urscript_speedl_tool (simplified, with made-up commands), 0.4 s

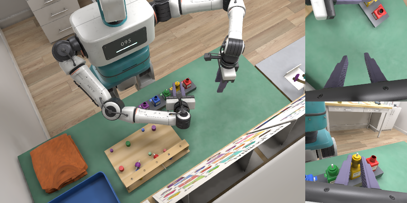R 91 1075 664, -3 41 91, 100 0 3, 23. L 272 982 606, 0 100 0, -3 0 100, 45. Base. Camera 1178, -3 88 47, 100 3 0

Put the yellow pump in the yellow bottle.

right: speedl(in_tool([-0.017, 0.001, 0.009, 0.00, 0.00, 0.00]), a=5)
right: rq_move(255)
left: speedl(in_tool([0.000, 0.000, 0.000, 0.00, 0.00, 0.00]), a=5)
left: rq_move(166)
set_base([0.000, 0.000, 0.000])
